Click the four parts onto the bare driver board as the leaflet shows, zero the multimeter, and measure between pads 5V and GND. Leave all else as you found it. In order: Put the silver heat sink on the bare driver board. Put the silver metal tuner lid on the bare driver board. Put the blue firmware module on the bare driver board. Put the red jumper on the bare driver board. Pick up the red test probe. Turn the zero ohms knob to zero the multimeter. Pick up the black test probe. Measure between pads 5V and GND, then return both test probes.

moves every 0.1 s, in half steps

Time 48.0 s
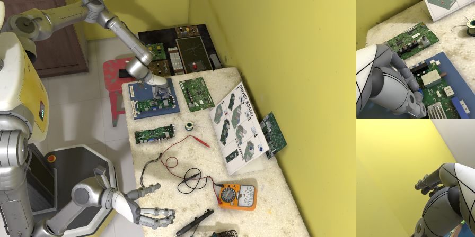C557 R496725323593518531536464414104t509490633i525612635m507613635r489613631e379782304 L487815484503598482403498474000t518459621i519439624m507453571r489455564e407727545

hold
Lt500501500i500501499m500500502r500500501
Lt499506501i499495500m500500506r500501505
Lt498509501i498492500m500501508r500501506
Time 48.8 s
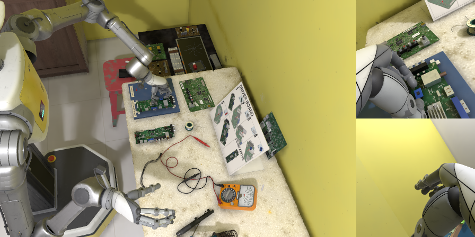C557 R496725323593518531536464414104t509490633i525612635m507613635r489613631e379782304 L487815484503598482403498474013t516470623i518430624m506453579r489457571e407727545

Lt500499500
hold
hold
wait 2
L498492500
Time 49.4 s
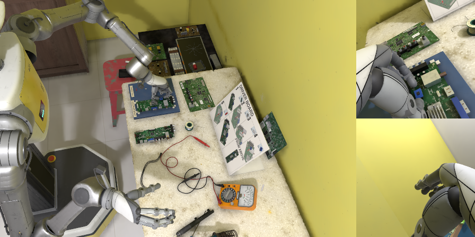C557 R496725323593518531536464414104t509490633i525612635m507613635r489613631e379782304 L487815484503598482403498474011t516469623i518430624m507453580r489457571e407727545

L498486500
L494478502
L492472506
L490474508e498474510
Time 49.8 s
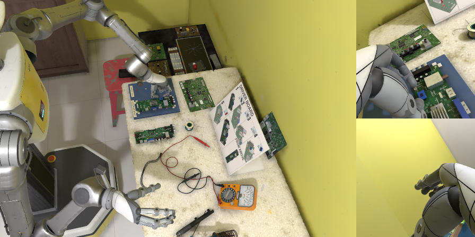C557 R496725323593518531536464414104t509490633i525612635m507613635r489613631e379782304 L487811485504598482403499474011t516469623i518430624m507453580r489457571e406724546

L490480506e500478508
L494488504e500490504
Le500496502
hold
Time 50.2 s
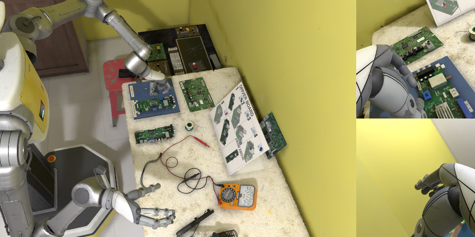C557 R496725323593518531536464414104t509490633i525612635m507613635r489613631e379782303 L485809486503598482403499474011t516469623i518430624m507453580r489457571e405721548

hold
L490498502504502502500t501496500i501503500
L476496507510502502500t500497499i500502499
L459494512518500501500t501495499i501504499m500500497r500500497
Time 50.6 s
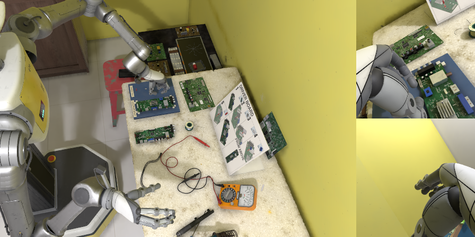C557 R496725323593518531536464414104t509490633i525612635m507613635r489613631e379782303 L483808487502599485403499475008t517466622i518432623m507453580r489457571e405720548

L445494517524500501500t500498500i500502500m500500501r500500501
L435494521530502501500t500498500i500501500m500500501r500500501
L429494521534502500500t500500501i500500501
L427494522534502500500
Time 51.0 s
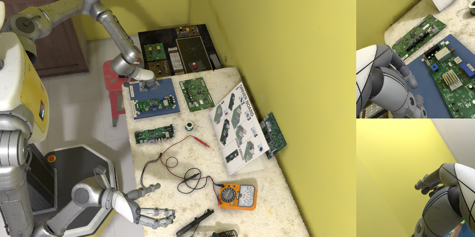C557 R496725323593518531536464414104t509490633i525612635m507613635r489613631e379782303 L470807492502600506403504476004t517464622i519433623m507453580r489457571e401720550

L429494523534502502500t500501500
L435494521532500502500
L443498517528500503500e528484491
L454500510520502503500e563452477
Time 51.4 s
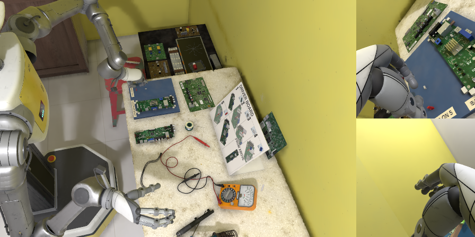C557 R496725324593518531536464414104t509490633i525612635m507613635r489613631e379782303 L455806497501596528403508478005t517465622i519433624m507453580r489457571e402718550

L468498508516500501500e583436468
L482496509e557456473
L492496504506500502500e527480487
L496498502
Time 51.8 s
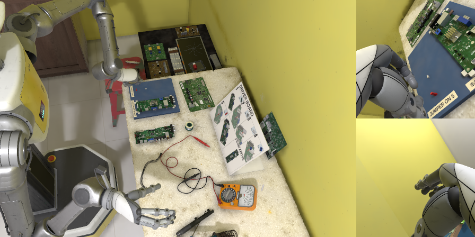C557 R496725323593518531536464414104t509490633i525612635m507613635r489613631e379782304 L451806499501594535403509479005t517465622i519433624m507453580r489457571e413709546

hold
hold
L500502500
L502508502e510498494
